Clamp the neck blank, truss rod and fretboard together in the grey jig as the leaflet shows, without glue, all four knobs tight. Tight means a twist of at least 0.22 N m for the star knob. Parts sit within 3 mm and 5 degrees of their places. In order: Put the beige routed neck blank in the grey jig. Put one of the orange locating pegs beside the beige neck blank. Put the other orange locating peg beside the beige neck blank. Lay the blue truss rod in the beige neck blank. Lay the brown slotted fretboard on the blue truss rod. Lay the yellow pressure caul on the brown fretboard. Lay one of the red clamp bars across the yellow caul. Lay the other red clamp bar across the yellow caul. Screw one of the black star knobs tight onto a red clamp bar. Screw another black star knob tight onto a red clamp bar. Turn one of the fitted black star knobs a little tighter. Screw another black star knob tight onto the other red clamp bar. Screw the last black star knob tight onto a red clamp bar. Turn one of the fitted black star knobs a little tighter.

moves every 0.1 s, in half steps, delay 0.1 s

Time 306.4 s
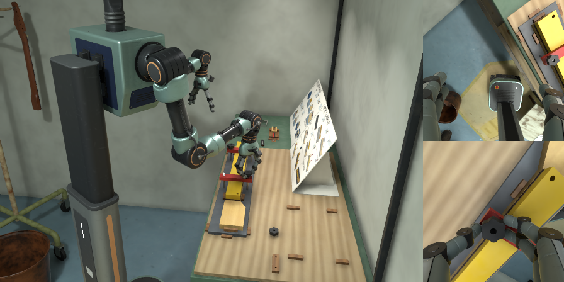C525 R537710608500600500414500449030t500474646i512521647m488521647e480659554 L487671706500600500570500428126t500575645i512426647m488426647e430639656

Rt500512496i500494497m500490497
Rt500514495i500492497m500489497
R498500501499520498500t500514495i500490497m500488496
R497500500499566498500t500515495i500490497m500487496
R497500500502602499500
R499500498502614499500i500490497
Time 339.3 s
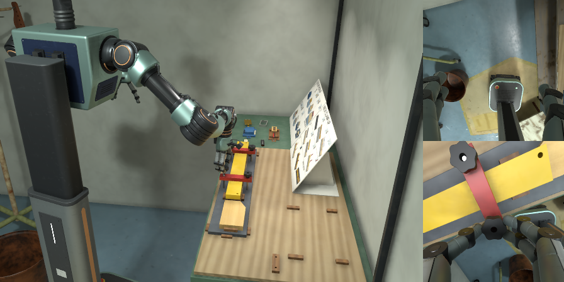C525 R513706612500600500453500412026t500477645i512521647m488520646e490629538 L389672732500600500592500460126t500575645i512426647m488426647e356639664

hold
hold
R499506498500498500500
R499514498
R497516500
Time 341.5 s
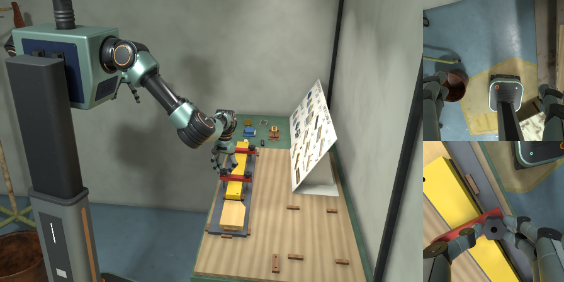C525 R513710612500600501422500563025t500478645i512521646m488519646e487632539 L389672732500600500592500460126t500575645i512426647m488426647e356639664

R496502495500614500500
R495502497500614500500
R495502497500614500500
R495502497500614500500
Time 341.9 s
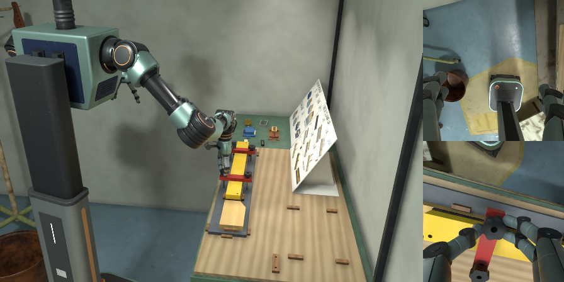C525 R513710612501600500494500600025t500478645i512521646m488519646e487632539 L389672732500600500592500460126t500575645i512426647m488426647e356639664

R495502497501616502500
R493502498501614502500
R494502499500614500500
R494502499500614500500
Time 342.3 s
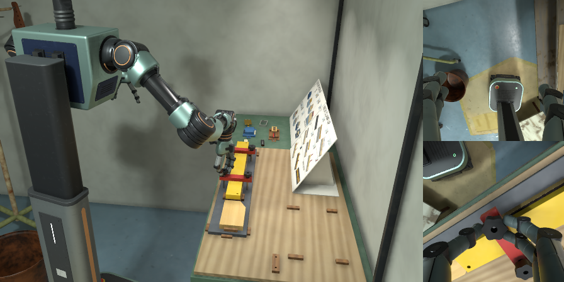C525 R513710612500600500570500572025t500478645i512521646m488519646e487632538 L389672732500600500592500460126t500575645i512426647m488426647e356639664

R494502499500616500500
R496502501500614500500
R496502501500614500500
R497502500500614500500
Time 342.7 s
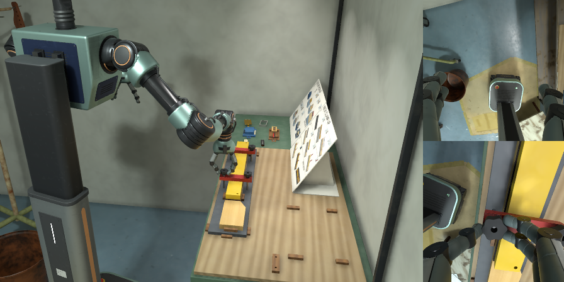C525 R512710612500600500599500486025t500478645i512521646m488519646e487632539 L389672732500600500592500460126t500575645i512426647m488426647e356639664

R498502501500614500500
R498502501502616499500
R498502501502614499500
R500502500500614500500
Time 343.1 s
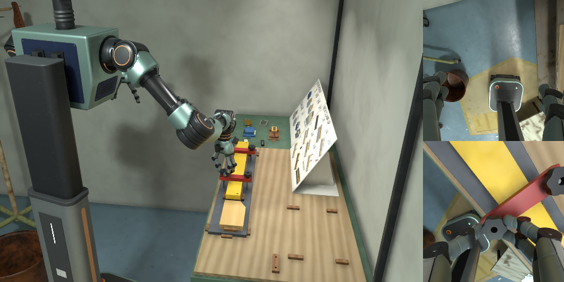C525 R512710612500600500565500424025t500478645i512521646m488519646e487633539 L389672732500600500592500460126t500575645i512426647m488426647e356639664

R500502500500606500500t500518493i500484495m500488496
R500502500500568500500t500519492i500483494m500487495
R499502498500528500500t500520492i500482494m500486495
hold
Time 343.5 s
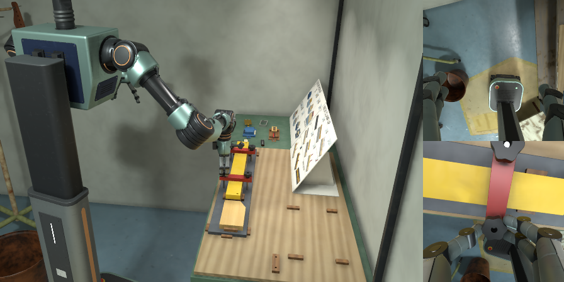C525 R512710612500600500501500400025t500478645i512521646m488519646e487633539 L389672732500600500592500460126t500575645i512426647m488426647e356639664

hold
R500502497502498499500t500516494i500486496m500489497
R500502497502496499500t500505498i500495499m500496499
R500502497500492500500t500499500i500501500m500501500
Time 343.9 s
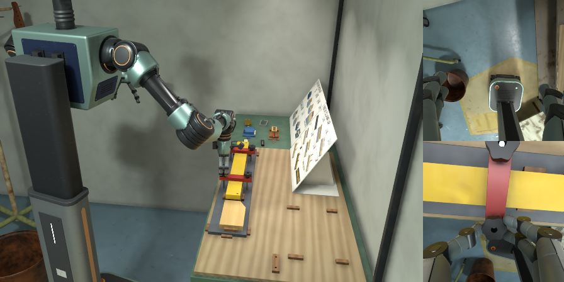C525 R512710612500600500499500400025t500477645i512521647m488519646e487633539 L389672732500600500592500460126t500575645i512426647m488426647e356639664

R502502499500484500500t500498500i500502500m500502500
R500502500500446500500t500498500i500504500m500503500
R499502498500408500500t500497500i500504500m500504500
R499500498500388500500t500495500i500505500m500507500
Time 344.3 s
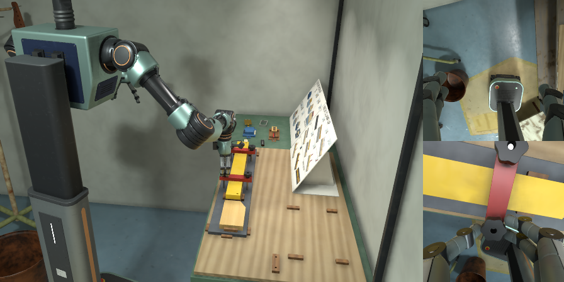C525 R512710612500600500517500401031t500475645i512524647m488522647e487633539 L389672732500600500592500460126t500575645i512426647m488426647e356639664

R497500497500386500500t500497500
R496500498500386500500
R496500498500384500500
R497500500500384500500
